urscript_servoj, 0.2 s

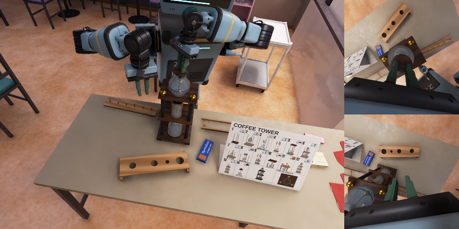R joints 138 53 -92 103 -70 103 -140, 449 -283 456, 9 2 -100, 20 -98 0, 20. L joints 136 -1 -77 88 114 -95 32, 343 -110 487, 7 -13 -99, -89 -46 -1, 20. Torso joints 472. Base. Camera 1057 -285 993, -66 14 -74, 15 99 5
servoj([2.4092, 0.9304, -1.6129, 1.7948, -1.2298, 1.7970, -2.4415]) # right
rq_move(210) # right
servoj([2.3754, -0.0232, -1.3457, 1.5273, 1.9814, -1.6592, 0.5519]) # left
rq_move(208) # left
set_torso([0.472])
set_base([0.000, 0.000, 0.0000])

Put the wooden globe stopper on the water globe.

servoj([2.3642, -0.0231, -1.3507, 1.5288, 1.9795, -1.6559, 0.5505]) # left
rq_move(226) # left
set_base([0.000, 0.000, -0.0001])
